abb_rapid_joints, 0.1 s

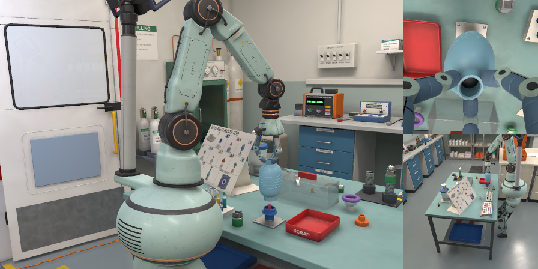R joints 25 4 133 4 38 -94, 295 -137 1023, 0 1 -100, 41 91 1, 26, tips 0 -21 145, 18 11 145, -18 10 145. Torso joints 311. Base. Camera -758 -821 1342, 71 69 -18, 69 -72 -3
MoveAbsJ [25.2,4.3,133.2,4.2,38.2,-94.2], vmax, fine, tool0;
g_MoveTo 25.7;
Set_thumb [0.0,-20.9,145.2];
Set_index [18.0,10.6,145.4];
Set_middle [-18.1,10.1,144.8];
Set_torso [310.9];
Set_base [0.0,0.0,0.0];

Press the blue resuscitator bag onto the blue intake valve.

MoveAbsJ [25.4,7.8,134.9,6.1,33.0,-96.2], vmax, fine, tool0;
g_MoveTo 10.5;
Set_thumb [0.0,-12.9,142.1];
Set_index [6.0,4.6,139.4];
Set_middle [-7.1,4.1,139.8];
Set_base [0.1,0.0,0.0];
